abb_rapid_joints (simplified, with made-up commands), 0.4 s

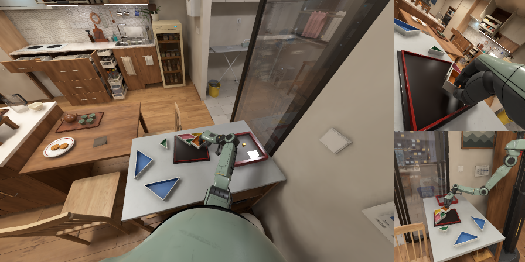R joints 9 27 71 55 -79 -73, 707 93 77, 17 32 -93, 44 83 36, 0, tips 19 48 148, 30 65 150, 7 65 149, -13 52 67. Torso joints 717. Base. Camera 109 16 848, 68 14 -72, 20 -98 0
MoveAbsJ [9.3,26.9,71.4,54.9,-79.1,-72.9], v10, fine, tool0;
g_MoveTo 0.0;
Set_thumb [19.3,47.6,147.7];
Set_index [30.0,65.0,149.9];
Set_middle [7.2,64.9,149.3];
Set_ring [-13.4,52.0,67.5];
Set_torso [716.7];
Set_base [0.0,0.0,0.0];

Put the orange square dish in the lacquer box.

MoveAbsJ [10.2,27.7,65.0,58.5,-77.5,-79.0], v80, fine, tool0;
Set_thumb [21.5,67.0,140.3];
Set_index [27.9,54.0,145.6];
Set_middle [6.8,55.0,144.5];
Set_ring [-13.4,52.1,67.5];
